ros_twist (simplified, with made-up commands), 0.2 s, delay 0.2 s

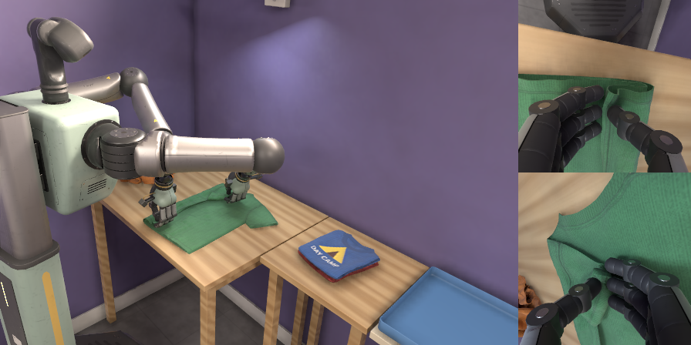R 597 -180 34, 26 53 -81, -28 -76 -59, 5, tips 0 -13 145, 23 10 147, 0 10 146, -23 10 146. L 306 -92 27, 2 19 -98, 10 98 19, 5, tips 0 12 145, 23 -10 146, 0 -10 146, -23 -10 147. Base. Camera -514 -985 788, 77 47 -43, 55 -84 6

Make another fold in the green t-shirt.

right_twist: {linear: {x: 0.000, y: -0.005, z: 0.008}, angular: {x: 0.00, y: 0.00, z: 0.00}}
right_gripper: {position: 0.013}
right_thumb: {thumb_x: 0.000, thumb_y: -0.009, thumb_z: 0.001}
right_index: {index_x: 0.000, index_y: 0.006, index_z: 0.000}
right_middle: {middle_x: 0.000, middle_y: 0.007, middle_z: -0.001}
right_ring: {ring_x: 0.000, ring_y: 0.006, ring_z: 0.000}
left_twist: {linear: {x: 0.000, y: 0.000, z: 0.003}, angular: {x: 0.00, y: 0.00, z: 0.00}}
left_gripper: {position: 0.013}
left_thumb: {thumb_x: 0.000, thumb_y: 0.008, thumb_z: -0.001}
left_index: {index_x: 0.000, index_y: -0.011, index_z: 0.000}
left_middle: {middle_x: 0.000, middle_y: -0.011, middle_z: 0.000}
left_ring: {ring_x: 0.000, ring_y: -0.006, ring_z: 0.000}
cmd_vel: {linear: {x: 0.000, y: 0.000}, angular: {z: 0.00}}
